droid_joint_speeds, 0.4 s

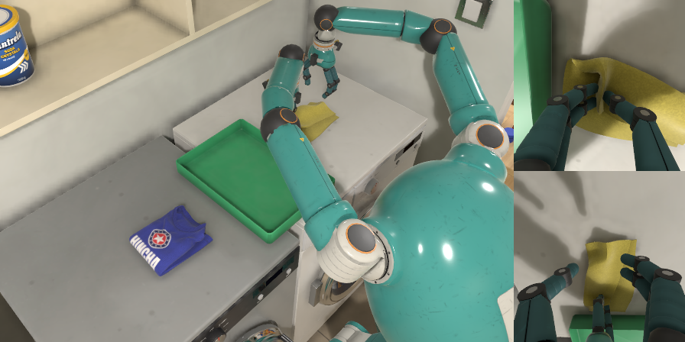R joints 139 63 -97 77 112 -89 -145, 611 -210 94, 4 1 -100, -99 -10 -4, 60, tips 0 -39 145, 12 38 146, -12 39 147. L joints 136 19 -95 45 -69 90 -23, 600 -61 27, 0 8 -100, 23 -97 -7, 4, tips 0 13 147, 12 -9 148, -12 -8 148. Torso joints 336. Base. Camera -213 726 1003, 53 -44 -72, -65 -76 -1

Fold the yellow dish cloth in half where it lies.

[0.00, 0.00, 0.00, 0.00, 0.00, 0.00, 0.00, 0.52, 0.000, 0.000, 0.000, 0.000, 0.000, 0.000, 0.000, 0.000, 0.000, 0.01, 0.00, 0.00, 0.00, 0.00, 0.01, 0.00, 1.00, 0.000, -0.033, -0.014, 0.000, 0.008, -0.007, 0.000, 0.014, -0.008, 0.000, 0.000, 0.000, 0.000]
